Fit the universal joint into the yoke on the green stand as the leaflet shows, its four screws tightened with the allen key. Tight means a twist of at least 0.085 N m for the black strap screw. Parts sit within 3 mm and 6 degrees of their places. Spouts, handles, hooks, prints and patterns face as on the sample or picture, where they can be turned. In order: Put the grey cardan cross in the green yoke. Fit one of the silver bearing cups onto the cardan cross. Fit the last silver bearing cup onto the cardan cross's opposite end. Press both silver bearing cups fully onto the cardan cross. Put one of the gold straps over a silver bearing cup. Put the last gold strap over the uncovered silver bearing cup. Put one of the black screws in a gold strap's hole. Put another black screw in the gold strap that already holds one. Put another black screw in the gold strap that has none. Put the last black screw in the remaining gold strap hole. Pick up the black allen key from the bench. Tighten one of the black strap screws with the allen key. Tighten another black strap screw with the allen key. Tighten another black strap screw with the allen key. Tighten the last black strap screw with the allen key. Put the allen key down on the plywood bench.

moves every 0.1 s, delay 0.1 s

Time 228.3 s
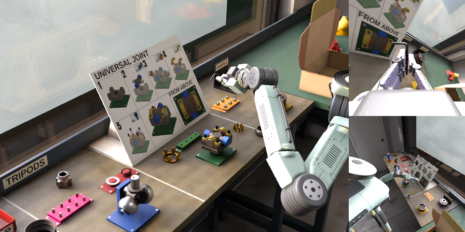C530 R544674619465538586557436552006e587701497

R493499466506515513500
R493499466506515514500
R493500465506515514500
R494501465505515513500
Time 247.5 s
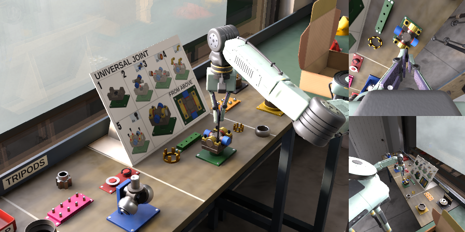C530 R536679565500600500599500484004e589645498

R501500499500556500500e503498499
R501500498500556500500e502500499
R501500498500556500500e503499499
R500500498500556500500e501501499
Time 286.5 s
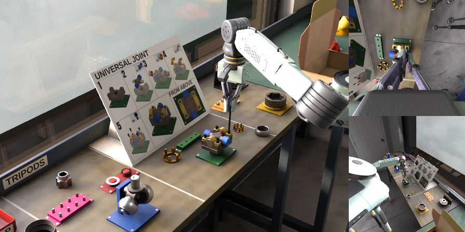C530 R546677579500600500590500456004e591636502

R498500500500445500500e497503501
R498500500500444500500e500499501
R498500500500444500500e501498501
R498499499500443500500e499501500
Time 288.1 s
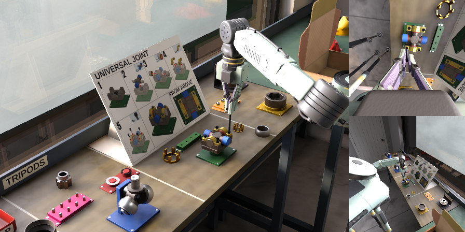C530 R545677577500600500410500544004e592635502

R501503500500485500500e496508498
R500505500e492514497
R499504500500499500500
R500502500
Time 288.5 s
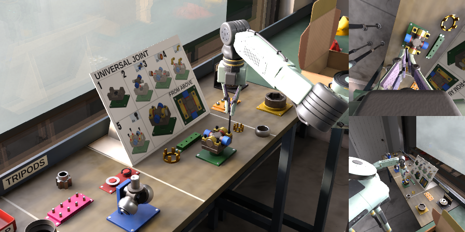C530 R546679577500600500403500526004e591637501

hold
hold
R499500500500518500500
R499500500500537500500
R498500501500549500500e485521500
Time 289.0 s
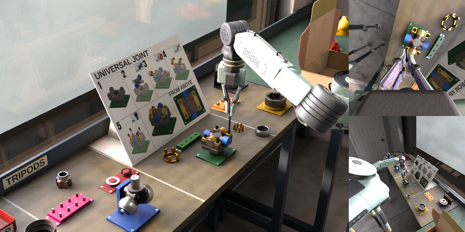C530 R546679577500600500406500533004e590640501

R498500501500554500500e491511501
R499500502500556500500e497502501
R499500502500558500500e497503501
R500500502500558500500e498500502
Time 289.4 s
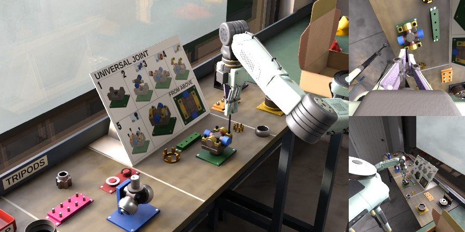C530 R545679577500600500452500588004e585645501

R500500502500557500500e500497501
R500500502500556500500e499499501
R501500502500557500500e500499501
R501500502500557500500e498502501
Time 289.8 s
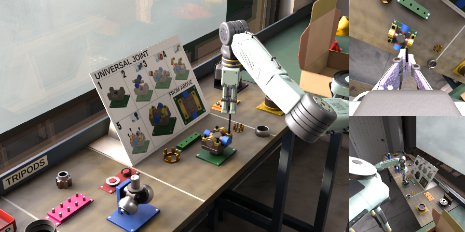C530 R545679578500600500530500595004e585645502

R502500501500557500500e499501500
R502500501500557500500e501497500
R502500501500556500500e500500500
R502500500499557500500e499501500
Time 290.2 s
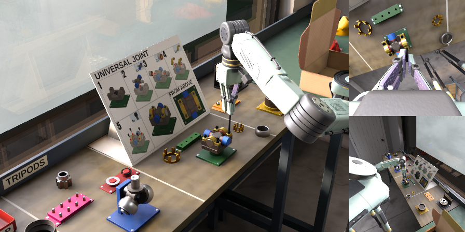C530 R545679579500600500589500545004e585645502

R502500500499557500500e500500500
R502500499500556500500e502500499
R502500499500556500500e502500499
R501500498500558500500e502499499
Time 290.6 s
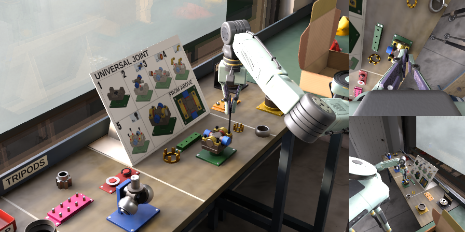C530 R546679579500600500595500467004e585645502

R501500498499557500500e501499499
R501500498499558500500e502499498
R501500498499558501500e502500498
R500500498500558500500e502501498
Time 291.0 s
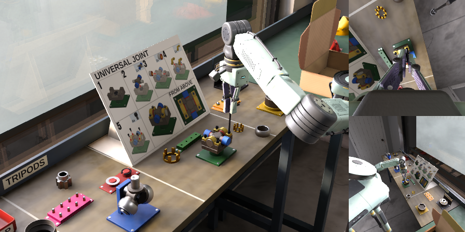C530 R547679578500600500542500409004e585645501

R499500498500556500500e501501499
R499500498500556500500e502500498
R499500498500555501500e499503499
R499500498500548501500
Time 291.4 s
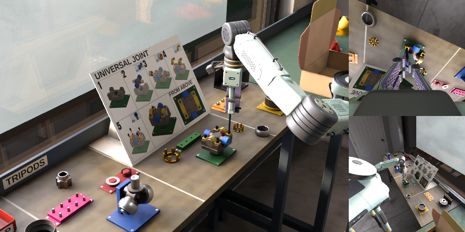C530 R547679577500600500464500407004e586646501

R499500499500535500500e492513501
R499497500500515500500
R500495500500496500500
R500495501500476501500e508485500
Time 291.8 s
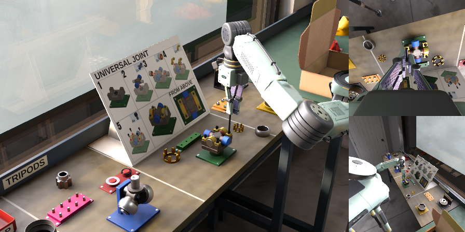C530 R547679577500600500423500436004e584649501

R501498501500462500500e513478500
R501500501500452500500
R501500501500447500500
R501500502500444500500
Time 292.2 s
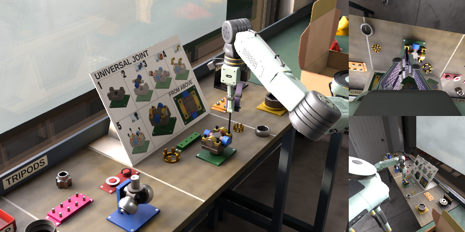C530 R547677577500600500460500408004e588642501

R500500502500443500500e508486502
R499500502501444500500e502496501
R499500502501445500500e499500501
R499500502500445500500e498500502
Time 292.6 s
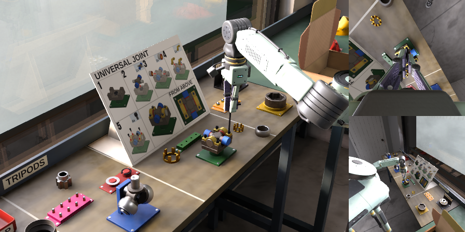C530 R547678578500600500538500407004e591636502

R499499502500444500500e498499502
R498500501500444500500e499498502
R498500501500444500500e499499501
R498500500500444500500e497503501
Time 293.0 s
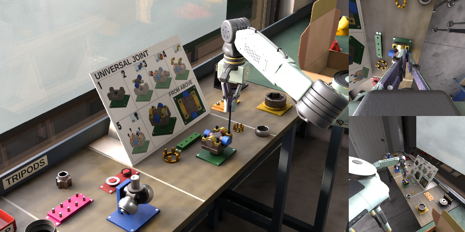C530 R546677579500600500592500461004e591636502

R498500500500444500500e496505500
R498500499500444500500e500499500
R498500499500443500500e501498500
R499499499500444500500e500501500
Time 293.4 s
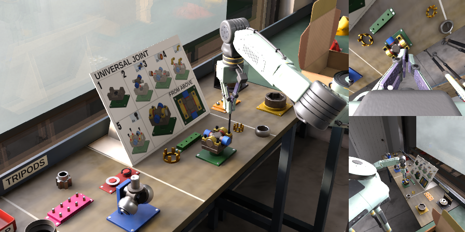C530 R545678579500600500592500539004e590636503

R499500499500445500500e502499500
R499500498500443500500e502499499
R499500498500444500500e500502498
R500500498500444500500e502499499
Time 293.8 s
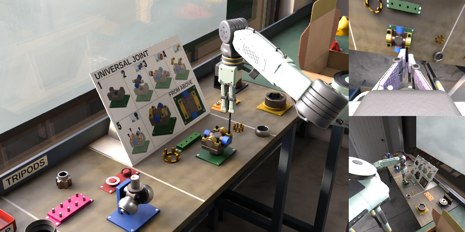C530 R545677578500600500537500593004e590636503

R500500498500444500500e502499499
R501499498500443500500e501501498
R501500499500443500500e503499498
R501500499500443500500e503499499
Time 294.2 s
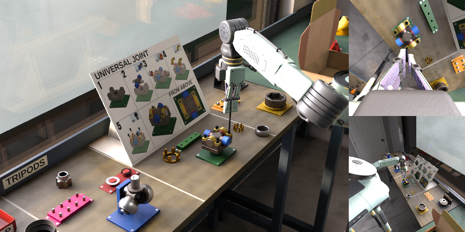C530 R545677577500600500460500592004e591636502

R501500499500446500500e503499499
R501500499500458500500
R501501499500471500500e501500499
R501503499500485500500e496509497
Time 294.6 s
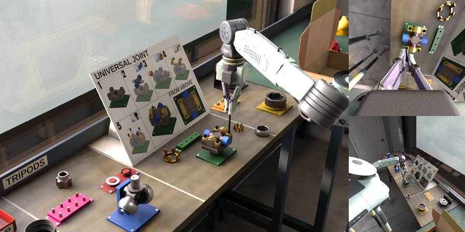C530 R545677577500600500409500542004e592635502

R500505500500494500500e493514496
R500504500e495509498
R500502500
hold
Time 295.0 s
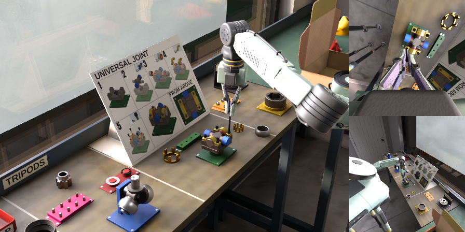C530 R546679577500600500404500529004e590638501

hold
R499500500500518500500
R499500501500536500500
R498500501500549500500e486520500
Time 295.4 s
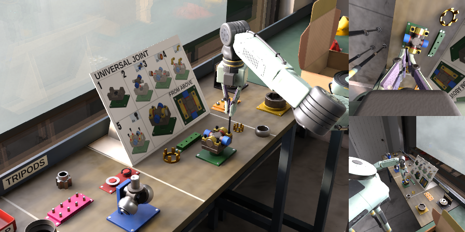C530 R545679577500600500410500543004e589640501

R498500501500554500500e493510500
R499500501500556500500e498502500
R499500502500557501500e497503501
R500500502500557500500e498501501
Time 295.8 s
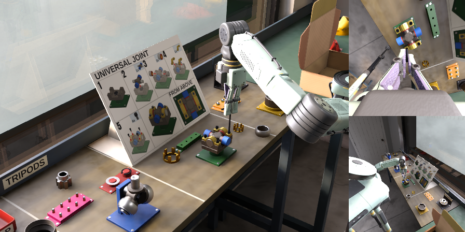C530 R545679577500600500464500593004e585645501

R500500502500556500500e501496501
R500500502500557500500e499499501
R501500502499556500500e499499501
R501500502499556500500e498502500
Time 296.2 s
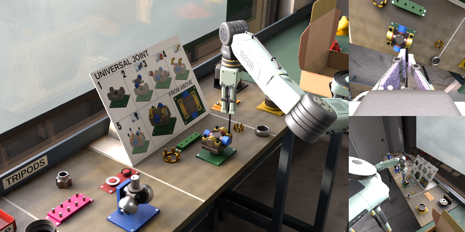C530 R545679578500600500541500591004e585645502

R502500501500557500500e499501500
R502500501500557500500e500500500
R502500500500556500500e501499500
R502500500499557500500e501498500
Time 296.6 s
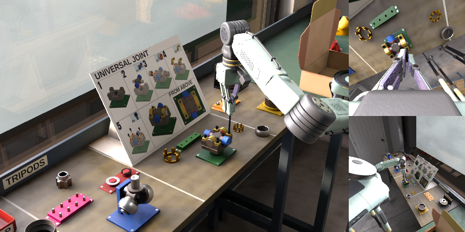C530 R546679579500600500594500533004e584645502

R502500499499556500500e501498500
R502500499499557500500e499502500
R502500499499556500500e501501499
R501500498499556500500e503497499
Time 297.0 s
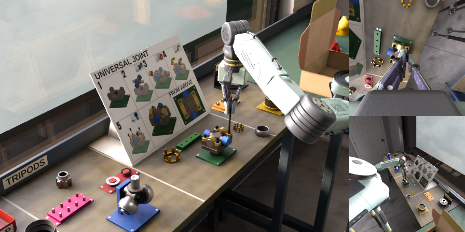C530 R546679579500600500590500456004e585646502

R501500498499556500500e501500499
R501500498500556500500e501500499
R500500498500557500500e503498499
R500500498500557500500e504497498
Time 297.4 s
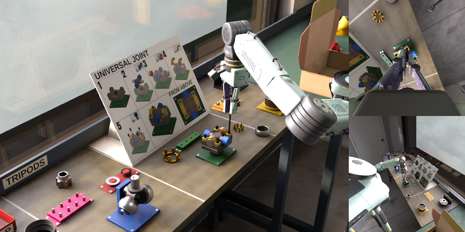C530 R547679578500600500531500405004e585646501

R500500498499557501500e502499499
R499500498499558501500e498505499
R499500498500554500500e498505499
R498500498500547500500e496507500
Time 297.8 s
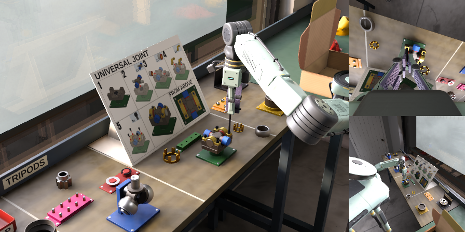C530 R547679577500600500454500411004e586646501

R499500499500535500500
R499497500500515500500
R500495500500496500500e502494501
R501495500500476501500e510483500
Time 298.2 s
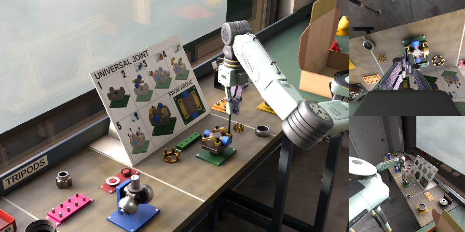C530 R546678577501600500424500435004e583649501

R501498501500462501500e514479499
R501500502500453500500
R500500502501448500500
R501500502501445500500
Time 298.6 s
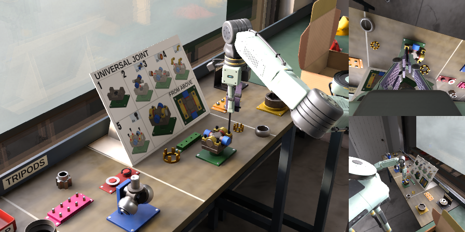C530 R547678577500600500469500405004e588641501

R500500501500443500500e508487502
R500500502500444500500e499498502
R499500502500444500500e499499501
R499500502500444500500e500497501
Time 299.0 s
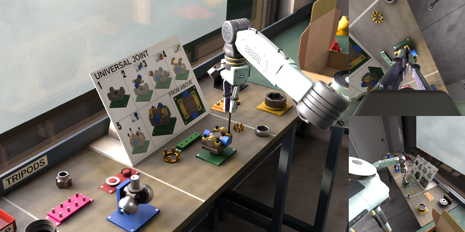C530 R547678578500600500546500411004e591636502

R499500501500443500500e498500501
R498500501501443500500e496505500
R498500501501444500500e501498501
R498499501500444500500e500497502
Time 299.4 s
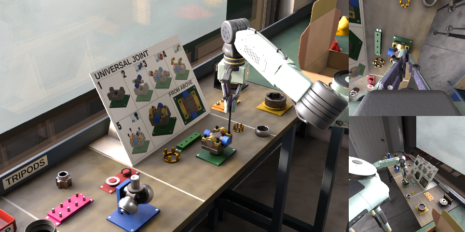C530 R546678579500600500596500471004e590637502

R498499500500444500500e498500501
R498500499500443500500e498502500
R498500499500444500500e500500500
R499500499500445500500e500500500
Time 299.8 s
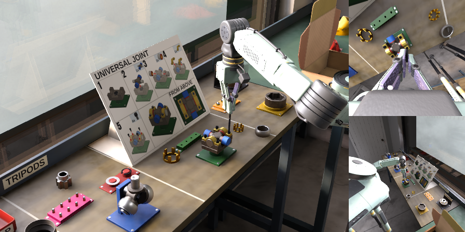C530 R545678579500600500588500548004e590636502

R499500499500444500500e501499500
R499500498500444500500e501500499
R499500498500444500500e501501499
R499500498500443500500e502500499
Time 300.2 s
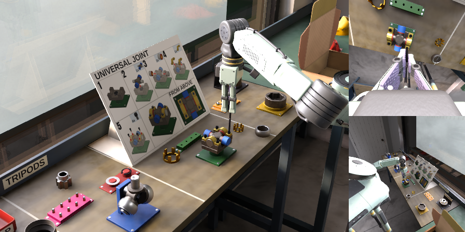C530 R545678578500600500529500596004e590636503

R500500498500443500500e502500499
R501500498500443500500e502500498
R501500498500443500500e502500498
R501500498500443500500e502500498
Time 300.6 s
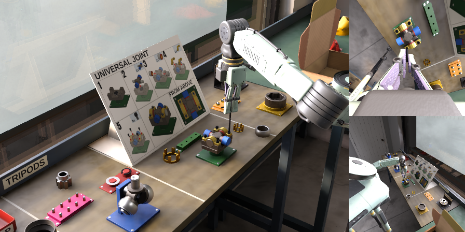C530 R545678577500600500451500587004e591636502

R501500499500446500500e503498499
R501500500500457500500e502499499
R501500500500471500500e498506498
R501503500500485500500
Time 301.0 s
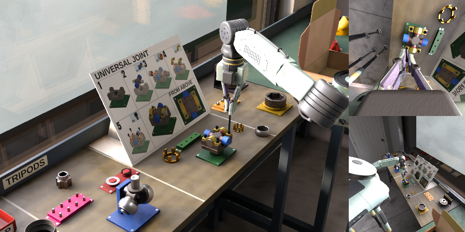C530 R545678577500600500407500538004e592635502

R500505500500495500500
R500504500500499500500
R500502500
hold
